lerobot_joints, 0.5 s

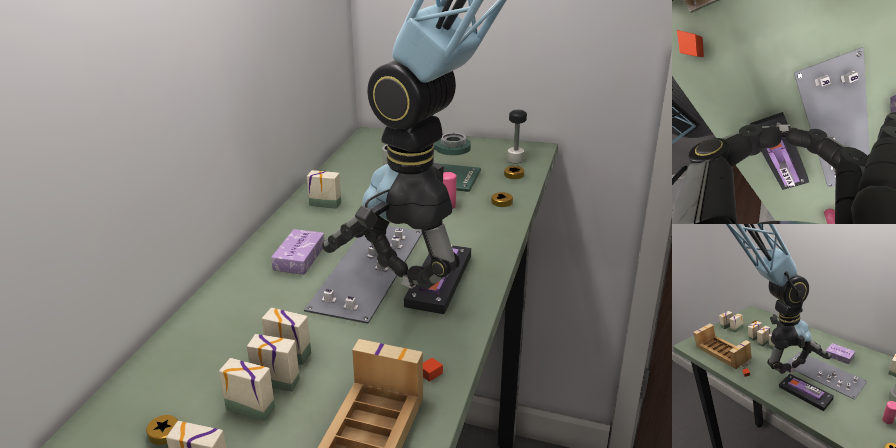R joints 12 35 -13 115 13 29 3, 613 -234 50, 4 -3 -100, 80 -60 5, 5, tips 0 -15 158, 30 126 156, 0 13 160, -30 125 157. Torso joints 520. Camera 563 624 606, 15 -87 -48, -99 -13 -7
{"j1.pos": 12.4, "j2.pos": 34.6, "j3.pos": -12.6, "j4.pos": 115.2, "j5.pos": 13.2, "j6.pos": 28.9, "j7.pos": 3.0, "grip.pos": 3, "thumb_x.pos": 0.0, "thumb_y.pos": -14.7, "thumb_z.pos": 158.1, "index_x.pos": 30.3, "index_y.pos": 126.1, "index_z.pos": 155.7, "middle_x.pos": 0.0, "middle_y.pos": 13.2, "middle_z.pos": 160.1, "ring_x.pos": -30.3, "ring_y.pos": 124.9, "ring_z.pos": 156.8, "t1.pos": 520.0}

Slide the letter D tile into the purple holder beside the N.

{"j1.pos": 19.4, "j2.pos": 33.4, "j3.pos": -5.5, "j4.pos": 118.7, "j5.pos": 7.8, "j6.pos": 26.1, "j7.pos": -15.7, "grip.pos": 0, "thumb_x.pos": 0.0, "thumb_y.pos": -10.1, "thumb_z.pos": 155.7, "index_x.pos": 30.3, "index_y.pos": 126.4, "index_z.pos": 155.6, "middle_x.pos": 0.0, "middle_y.pos": 6.0, "middle_z.pos": 156.6, "ring_x.pos": -30.3, "ring_y.pos": 127.5, "ring_z.pos": 154.1, "t1.pos": 520.0}
